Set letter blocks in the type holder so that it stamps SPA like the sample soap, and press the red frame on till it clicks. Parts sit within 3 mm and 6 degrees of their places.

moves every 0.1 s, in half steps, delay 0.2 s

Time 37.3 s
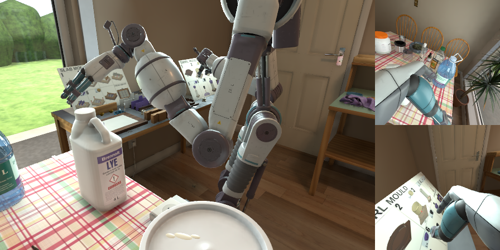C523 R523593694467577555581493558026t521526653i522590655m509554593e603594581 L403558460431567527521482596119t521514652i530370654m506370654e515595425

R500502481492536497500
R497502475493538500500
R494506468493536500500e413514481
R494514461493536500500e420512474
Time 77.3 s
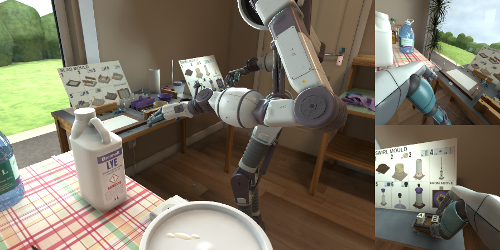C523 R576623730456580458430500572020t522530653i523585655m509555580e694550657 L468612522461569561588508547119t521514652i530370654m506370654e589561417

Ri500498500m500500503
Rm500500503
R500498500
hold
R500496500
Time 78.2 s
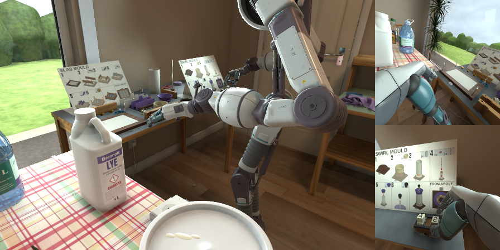C523 R576622730456580458430500572022t522529653i522588655m509554592e695550658 L468612522461569561588508547119t521514652i530370654m506370654e589561417

R475494475
R469498466
R469500466
R474502472
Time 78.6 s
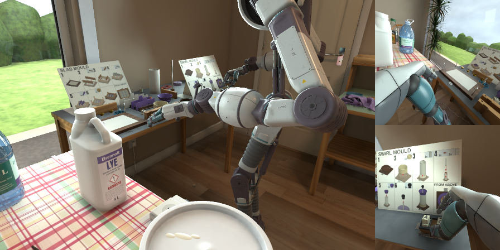C523 R572621726456580458430500572022t522529653i522588655m509554592e695549657 L468612522461569561588508547119t521514652i530370654m506370654e589561417

R482500483
R492500491
hold
hold
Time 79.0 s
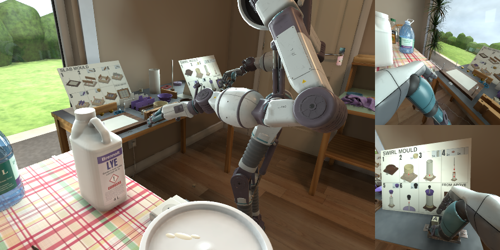C523 R567621721457580458430500572022t522529653i522588655m509554592e695549658 L468612522461569561588508547119t521514652i530370654m506370654e589561417

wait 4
R501502503
hold
R500500500
hold
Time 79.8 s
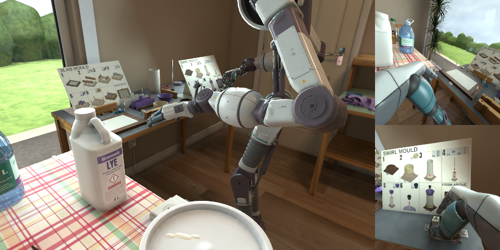C523 R567622721456580458430500572022t522529653i522588655m509554592e695550657 L468612522461569561588508547119t521514652i530370654m506370654e589561417

Rt499502500i500498500
Rt500505500i501495500
R501498498t500505500i501495500
Rt500505500i501495500
Rt500504500i500495500
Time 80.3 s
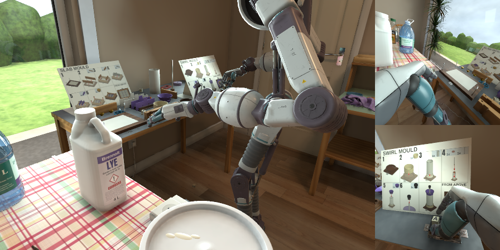C523 R567622721456580458430500572017t521532653i523584655m509554592e695550657 L468612522461569561588508547119t521514652i530370654m506370654e589561417

Rt500504500i500495500
Rt500504500i500495500
Rt500504500i501495500
Rt499500500i500499500
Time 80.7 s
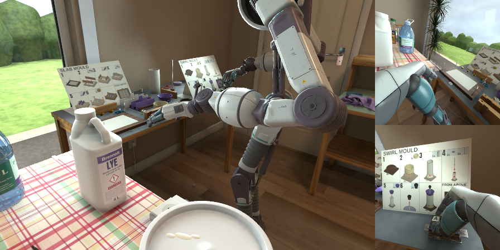C523 R567621720456580458430500572009t522537653i523578655m509554592e695550657 L468612522461569561588508547119t521514652i530370654m506370654e589561417

Rt500503499i501496499
Rt500507498i501493498m500500496
Rt501508498i501492498
Rt501509498i501491498m500500496
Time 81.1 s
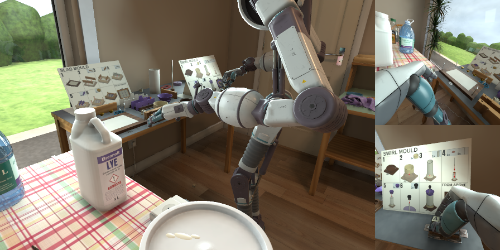C523 R567621720456580458430500572007t522538653i524577655m509554592e695550657 L468612522461569561588508547119t521514652i530370654m506370654e589561417

Rm500500496
Rm500500496
Rm500500496
hold
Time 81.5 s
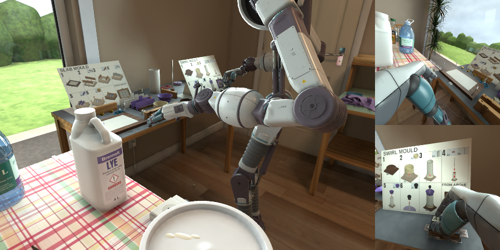C523 R567621720456580458430500572006t522539653i524576655m509554586e695550657 L468612522461569561588508547119t521514652i530370654m506370654e589561417

Rm500500496
R500494500
R500490500502500501500
R501492498506500506500m500501498
R503496497509498510500
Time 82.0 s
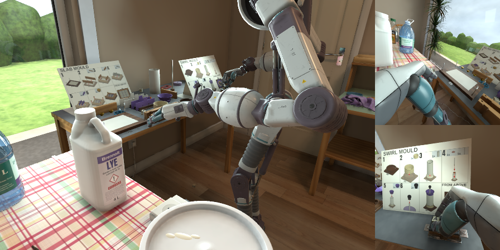C523 R567621720456580458430500572006t522539653i524576655m509554581e695549657 L468612522461569561588508547119t521514652i530370654m506370654e589561417

R501498496508498509500 L500500500
R501498496506498506500
R501500498
hold
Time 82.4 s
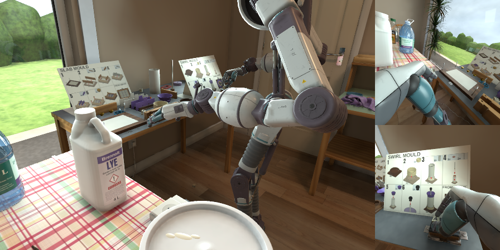C523 R567620720453579462430492571006t522539653i524576655m509555579e696552653 L468612522461569561588508547119t521514652i530370654m506370654e589561417

hold
hold
R500500500501500504500
R503504499504498508500
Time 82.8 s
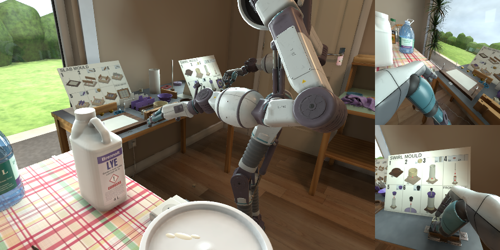C523 R567620720452579463429490570006t522539653i524576655m509555579e696553651 L468612522461569561588508547119t521514652i530370654m506370654e589561417

R503506499504498508500
R502506501
R500508500
R500508500
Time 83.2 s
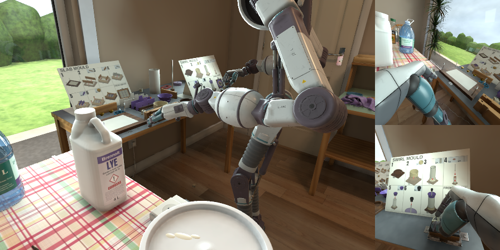C523 R567620720449578464429486569006t522539653i524576655m509555579e695557648 L468612522461569561588508547119t521514652i530370654m506370654e589561417

R500506500
R501506498
hold
hold
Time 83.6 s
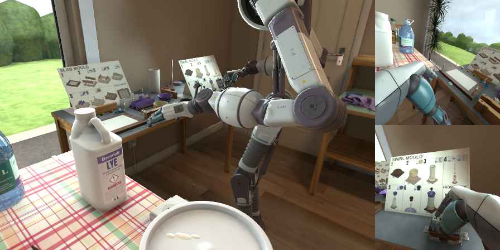C523 R568621720448578464429486569005t523540653i524576655m509555579e694558647 L468612522461569561588508547119t521514652i530370654m506370654e589561417

R500506500
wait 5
Rt499506498
R499506502
hold
R499506502
hold
hold
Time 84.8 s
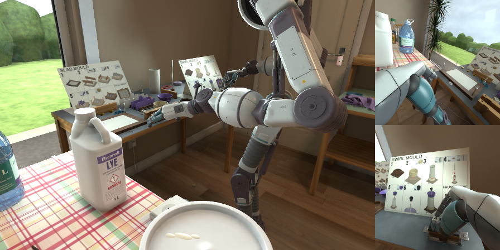C523 R567621720448577463429486569005t523540653i524575655m509555579e694558647 L468612522461569561588508547119t521514652i530370654m506370654e589561417

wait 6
R500502500t499503500i500496499 L497496501
R500504500t500501500i500499500
R499508502t500499500i500501500
hold
R500506500t499499500i500501500
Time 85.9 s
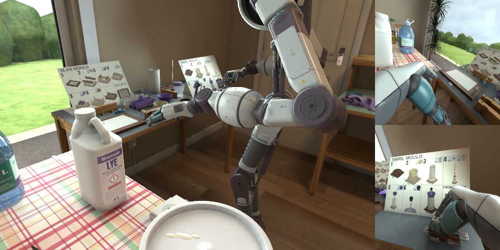C523 R567621720448578463429486569006t523539653i524576655m509555579e694558647 L468612522461569561588508547119t521514652i530370654m506370654e588561417

Rt499498500i500501500
Rt498494500i499505500m500500501
Rt497489500i498510499m500499506
Rt497486500i499510499m500499505
Rt498492500i499505499m500499509
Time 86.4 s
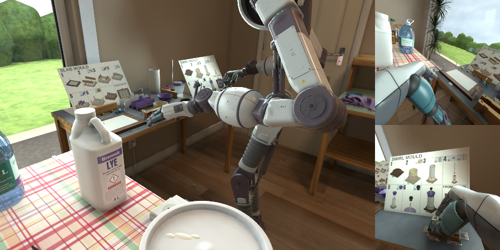C523 R567622720449578463429486569010t524537653i523579655m509555579e694558647 L468612522461569561588508547119t521514652i530370654m506370654e588561417

Rt500499500i500501500m499500507
Rt500503500m499500507
Rm500500503
R500498500m500500502
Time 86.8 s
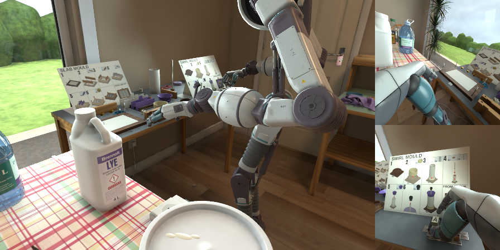C523 R567622720449578464429486569024t521526653i522588654m508554590e693558647 L468612522461569561588508547119t521514652i530370654m506370654e588561417

hold
R500496500
R500500500497500497500
R499504502492502491500
